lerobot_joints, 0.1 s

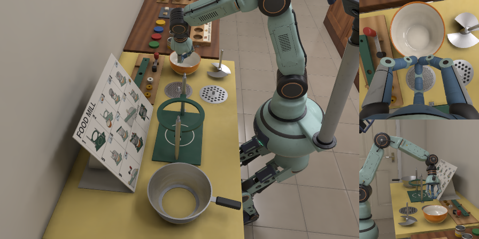R joints 28 9 101 -22 62 -138, 343 -294 120, -20 -37 -91, -54 81 -21, 2, tips 0 -12 141, 7 3 140, -7 3 140. Torso joints 161. Base. Camera 682 814 882, -21 -67 -71, -97 26 4
{"j1.pos": 27.6, "j2.pos": 9.1, "j3.pos": 101.1, "j4.pos": -22.5, "j5.pos": 62.5, "j6.pos": -137.6, "grip.pos": 2, "thumb_x.pos": 0.0, "thumb_y.pos": -12.4, "thumb_z.pos": 141.3, "index_x.pos": 7.0, "index_y.pos": 2.6, "index_z.pos": 139.9, "middle_x.pos": -7.0, "middle_y.pos": 2.7, "middle_z.pos": 139.9, "t1.pos": 161.4, "forward.pos": 0.0, "left.pos": 0.0, "turn_left.pos": 0.0}

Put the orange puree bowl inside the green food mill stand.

{"j1.pos": 27.3, "j2.pos": 10.6, "j3.pos": 102.1, "j4.pos": -23.6, "j5.pos": 60.3, "j6.pos": -135.9, "grip.pos": 22, "thumb_x.pos": 0.0, "thumb_y.pos": -23.6, "thumb_z.pos": 146.4, "index_x.pos": 20.4, "index_y.pos": 11.7, "index_z.pos": 146.3, "middle_x.pos": -20.4, "middle_y.pos": 11.7, "middle_z.pos": 146.2, "t1.pos": 161.4, "forward.pos": -0.1, "left.pos": 0.0, "turn_left.pos": 0.0}
